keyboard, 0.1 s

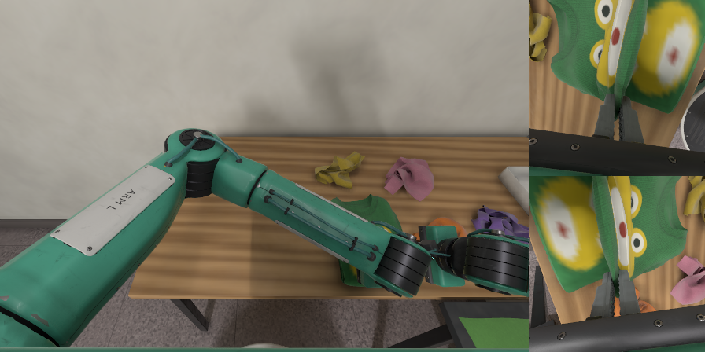R 341 561 260, -7 86 51, -2 -51 86, 7. L 212 561 260, 3 86 51, 2 51 -86, 7. Base. Head 0 49. Camera 1429, 0 75 66, 100 0 0

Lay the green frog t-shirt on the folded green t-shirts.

R> f6 s6 i1 L> f5 s6 x2
